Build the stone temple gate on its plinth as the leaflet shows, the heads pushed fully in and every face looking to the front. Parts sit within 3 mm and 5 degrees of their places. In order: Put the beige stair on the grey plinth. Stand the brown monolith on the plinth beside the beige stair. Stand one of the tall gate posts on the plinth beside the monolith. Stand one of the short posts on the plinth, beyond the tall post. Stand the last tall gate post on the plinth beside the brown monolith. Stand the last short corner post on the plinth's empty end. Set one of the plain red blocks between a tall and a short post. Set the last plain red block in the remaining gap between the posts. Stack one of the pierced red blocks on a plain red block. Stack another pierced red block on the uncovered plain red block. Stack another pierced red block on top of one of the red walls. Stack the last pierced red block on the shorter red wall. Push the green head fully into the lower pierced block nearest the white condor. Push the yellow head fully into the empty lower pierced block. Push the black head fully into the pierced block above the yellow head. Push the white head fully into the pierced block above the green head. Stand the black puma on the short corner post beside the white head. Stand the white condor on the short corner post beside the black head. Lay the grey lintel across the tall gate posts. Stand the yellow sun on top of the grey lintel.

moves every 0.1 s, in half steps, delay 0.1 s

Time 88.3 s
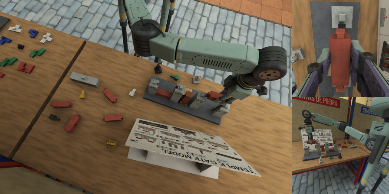C569 R584644305500600500466500406027e504603342

R501508494500502500500
R501508496
R500510500
R498510500
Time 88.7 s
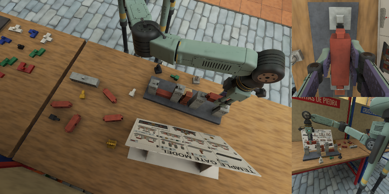C569 R584646305500600500466500406027e504604342

R498510500
R498510500
R500512502
R498512502
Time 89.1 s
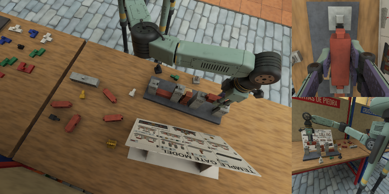C569 R584649305500600500466500406027e503605341

R498510502
R498508500
R500510500
R500510500
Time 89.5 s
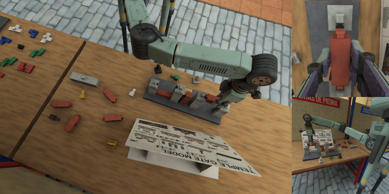C569 R584651305500600500466500406027e502606341

R500510500
R500510500
R500510502
R500510502
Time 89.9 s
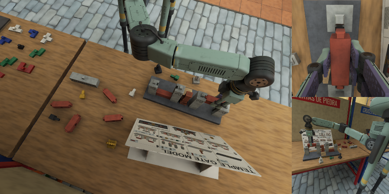C569 R584653305500600500466500406027e502607341

R500510500
hold
R500502500
hold
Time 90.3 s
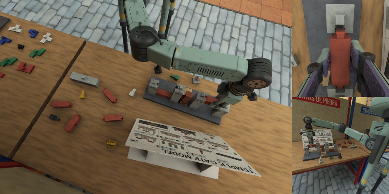C569 R584655305500600500466500406027e502608340

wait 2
R500504500
R500512500
R500526500
R502534500
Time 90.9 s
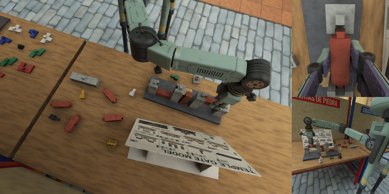C569 R584658305500600500466500406027e501609340

R500542500
R500544500
R500544500
R500544500
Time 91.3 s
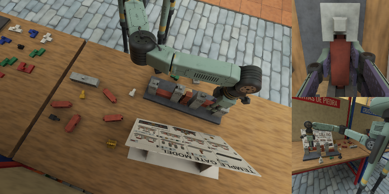C569 R584666305500600500466500406027e501613339

R500544500
R500540500
R500532500
R500524500
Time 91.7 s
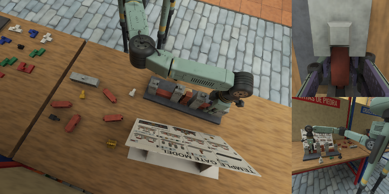C569 R584675305500600500466500406027e500617339

R500514500
R500508500
hold
hold
R500500500500500500513
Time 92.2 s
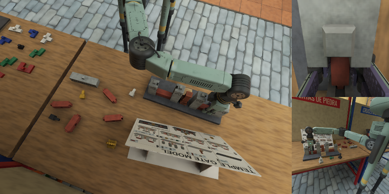C569 R584678305500600500466500406027e500619338

hold
hold
hold
hold
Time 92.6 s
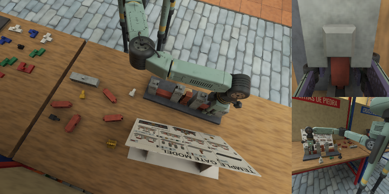C569 R584678305500600500466500406040e500619338

hold
R500494500
R500480500
R496456499
R490428500500498500500
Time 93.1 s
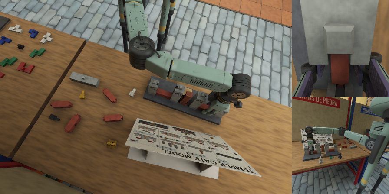C569 R584676305500600500466500406041e500618339

R482402497500494500500
R472386498500492500500
R464378496500490500503e482448509
R458378495500490500503
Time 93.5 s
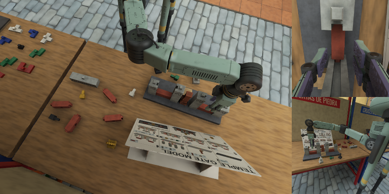C569 R580658304501600500469500405041e498609340

R450392496502488500500
R438420494502488502500
R418458491500490502500
R399500488500490502500
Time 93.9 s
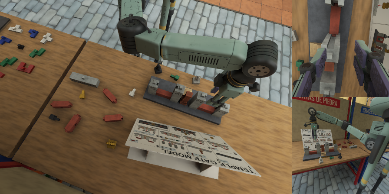C569 R568634303500600500478500403044e488598342

R385532486502488500500
R381544485502488500500e388518515
R375550486502488500503e387510525
R376550488502490500500e394512530
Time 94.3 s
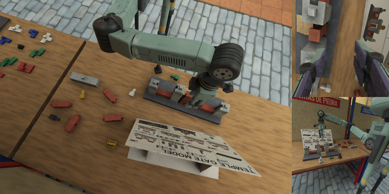C569 R547639301500600500484500401044e471601344

R376548488500490500500
R375550486500490502500
R379548487502488500500
R375548486502488500500
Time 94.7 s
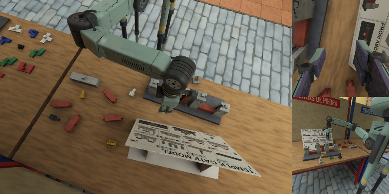C569 R518651298500600500493500400047e445607353

R377548486500490500500
R377548486500490502503
R375550486500488502500
R377550486500488502500
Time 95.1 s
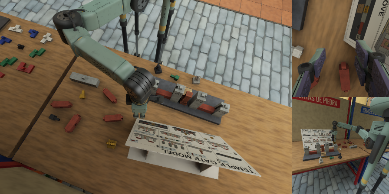C569 R496659296501600500500500400047e433612360

R386550488500490500500
R402552491500492500500
R430548493500494502500
R460540496
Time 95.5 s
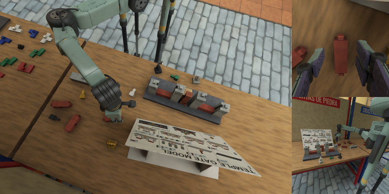C569 R472670293501600500508500400050e423618369

R484524497
R496510499500500500500
R500502500
hold
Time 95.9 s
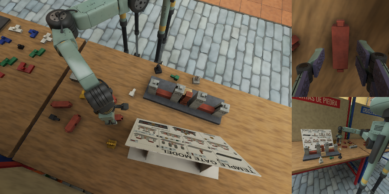C569 R467676293500600500509500400050e422621371

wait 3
R502500500
hold
R502500500
hold
hold
R500506500
R500516500
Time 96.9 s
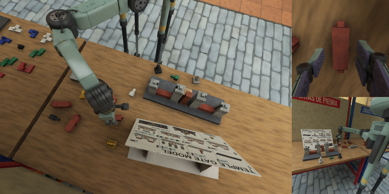C569 R467676293500600500509500400050e422621370

R500528500
R500534500
R500532500
R500524500
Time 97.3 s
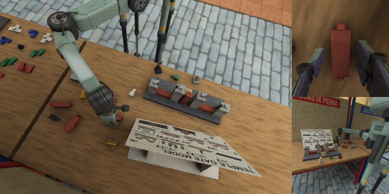C569 R467682293500600500509500400050e421623370

R502514500
hold
R500500500
R500500500500500500470
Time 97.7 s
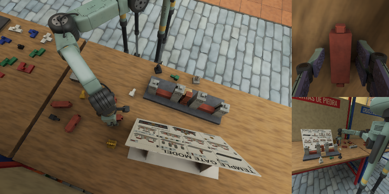C569 R468684293500600500509500400050e421625370

hold
R500500500
hold
hold
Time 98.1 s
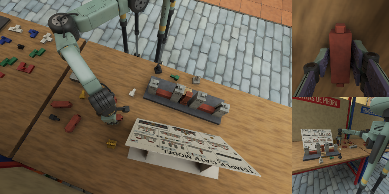C569 R468684293500600500509500400031e421625370

hold
hold
hold
hold
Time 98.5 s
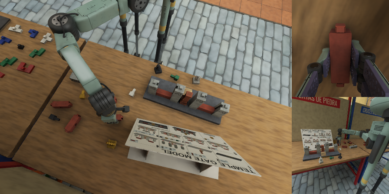C569 R467684293500600500509500400028e421625370

hold
R504486501
R514472502500502500500
R538452504500504500500e512480488
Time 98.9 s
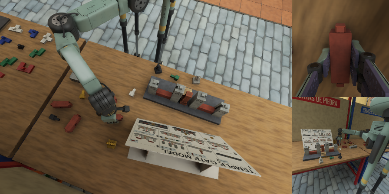C569 R468683293500600500509500400028e421625370

R562438508500508500500e522476477
R588428510500510500500
R605430513500512500500
R613436514500512500500
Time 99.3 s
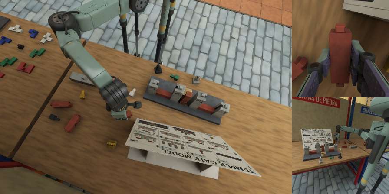C569 R485668295500600500502500400028e428617364

R617438513500514500500
R621444513500514500500
R625450514500514500500
R623458514500514500500
